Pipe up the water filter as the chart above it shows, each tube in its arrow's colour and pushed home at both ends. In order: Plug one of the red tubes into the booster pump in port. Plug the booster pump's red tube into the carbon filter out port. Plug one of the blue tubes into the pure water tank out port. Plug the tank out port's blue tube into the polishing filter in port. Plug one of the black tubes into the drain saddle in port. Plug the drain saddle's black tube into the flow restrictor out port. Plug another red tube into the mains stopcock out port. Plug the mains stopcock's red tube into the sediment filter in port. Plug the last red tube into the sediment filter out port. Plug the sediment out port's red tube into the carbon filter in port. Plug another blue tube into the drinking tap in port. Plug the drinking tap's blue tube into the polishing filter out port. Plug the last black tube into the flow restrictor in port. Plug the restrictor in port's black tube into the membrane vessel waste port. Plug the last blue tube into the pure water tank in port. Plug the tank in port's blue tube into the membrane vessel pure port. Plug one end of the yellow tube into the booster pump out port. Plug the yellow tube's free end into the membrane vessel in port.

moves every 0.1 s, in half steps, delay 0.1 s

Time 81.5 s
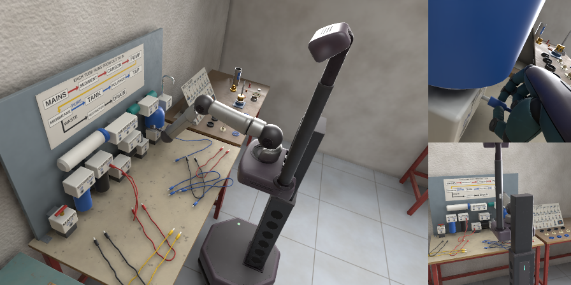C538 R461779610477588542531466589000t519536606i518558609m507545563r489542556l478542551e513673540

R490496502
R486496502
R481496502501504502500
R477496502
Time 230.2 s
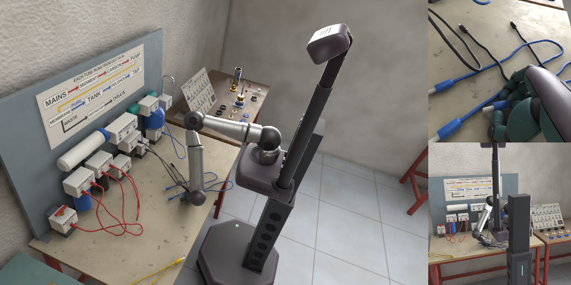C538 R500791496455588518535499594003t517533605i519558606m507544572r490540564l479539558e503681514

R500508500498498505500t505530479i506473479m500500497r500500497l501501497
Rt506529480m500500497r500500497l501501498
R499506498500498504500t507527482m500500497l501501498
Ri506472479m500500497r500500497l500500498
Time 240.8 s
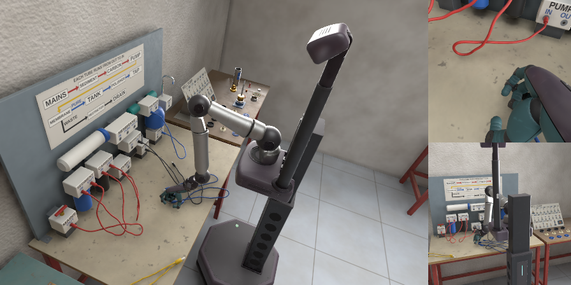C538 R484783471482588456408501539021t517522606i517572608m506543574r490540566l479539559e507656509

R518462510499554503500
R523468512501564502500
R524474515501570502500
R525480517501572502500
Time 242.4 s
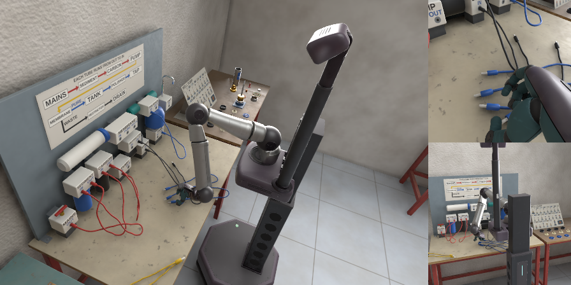C538 R492775478450587497492500600021t517522606i517572608m506543574r490540566l479539559e505659496

R492516512500490500500t501505500i501495500
R487532524499480498500
R483546530500470496500
R485552529500466496500t499500500i500499500
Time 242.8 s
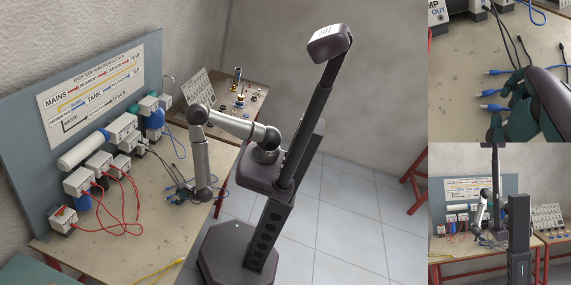C538 R490779480451587493485500599014t518526606i518568608m506543574r490540566l479539559e505661498

R488552523500464496500t500503498i501494497m500500499r500500499l500500499
R493552519500466496500t500501500i500499500m500500501r501500500l501500500
R497548512t501505498i501494498m500500499r500500499l500500499
R499544507499486498500t500499501i499502501m500500501r500500501l500500501
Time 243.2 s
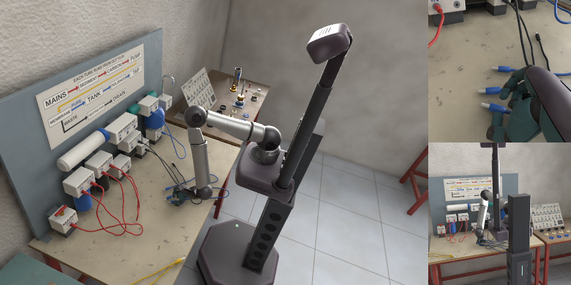C538 R488787483455588485468500595011t517528606i518565607m506543574r490540566l479539559e504665499

R501536502
R501526502
R502516499
R503508501
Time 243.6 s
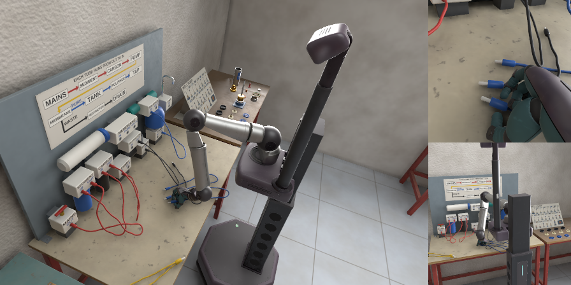C538 R488792483456588484465500594013t517527606i517566607m506543574r490540566l478539559e503669499

Rr500500499l501500500
Ri500500501
hold
hold
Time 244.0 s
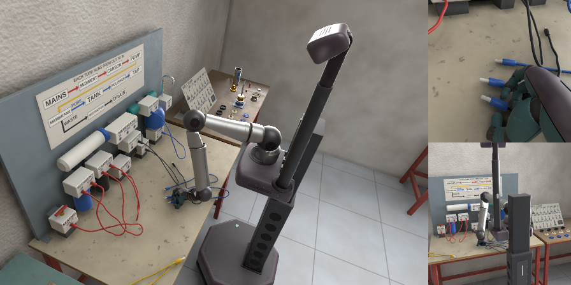C538 R488792483456589484465500594013t517527606i517567608m506543574r490540565l479539559e503670499

R502502499t500505500i500495500r500500501
R502500499499498503500l500500501
Ri500495500
Rt500499500i501495500
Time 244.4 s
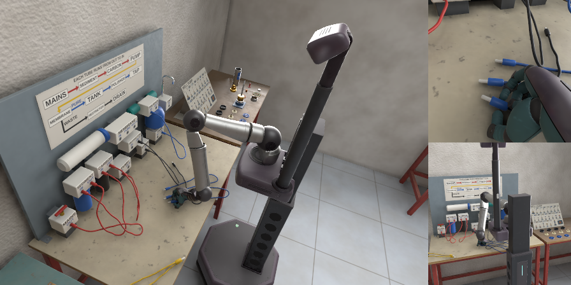C538 R488792483456588483465500594007t518531607i518563608m506543574r490540566l479539559e503669499

R503500501498498501500t500497500i501495500
Ri501495500
Rt500499500i500499500
Rt501514494i502488493m500500498r500500499l500500499
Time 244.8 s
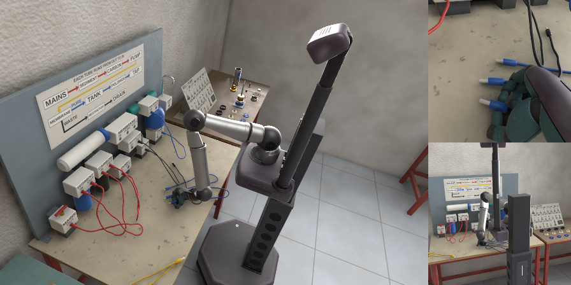C538 R488792483457588483464501593007t518528607i519558608m506543574r490540566l479539559e503669499

R503500501499498503500t503527485i505478483m500500497r500500497l500500497
Rt505533477i507473475m500500497
Rt504532477i507473476m500500497r500500497
R503500501501498502500i507473477m500500497r500500497l501501498
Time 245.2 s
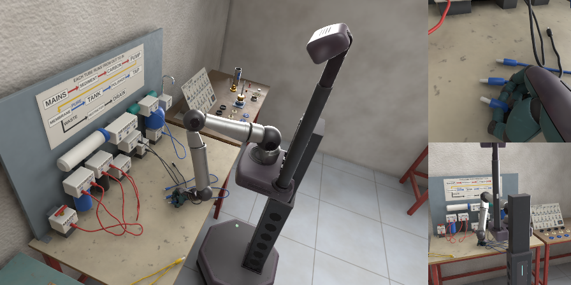C538 R488792483456588482463501593000t519535605i519556606m506543571r490540563l479539557e503669499

Rt504529479i507473478m500500497l501501498
Rt503525482i506474481m500500497r500500497l501501498
Rt502521486i505476484m500500497l500500498
Rt501518489i504479488m500500497r500501497l500500498
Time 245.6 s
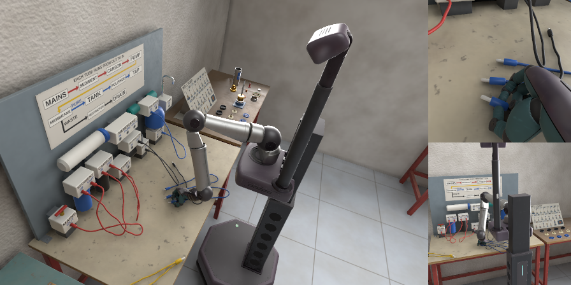C538 R488792483456588482462500593000t519536605i519558607m506543567r490540560l479540554e503670499

Rt501514492i504482491m500500497l500500498
Rm500500497r500501497l500501498
Rt501519489i504479487m500501498l500501498
Rt502522485i505477483r500501498
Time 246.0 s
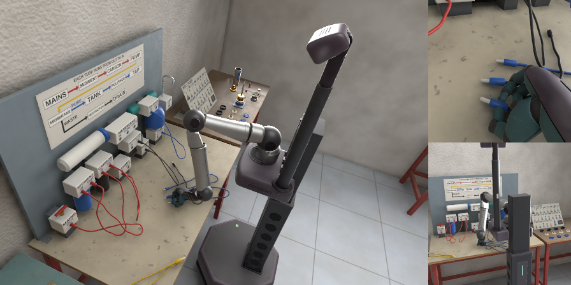C538 R488792483456588482462500593000t519535606i518557608m506544563r490541557l478541552e503670499

Rt503526482i506475480m500502499l500501499
Rt504528479i507473477r499502499
Rt504530476i507471474
Rt504531475i508470473
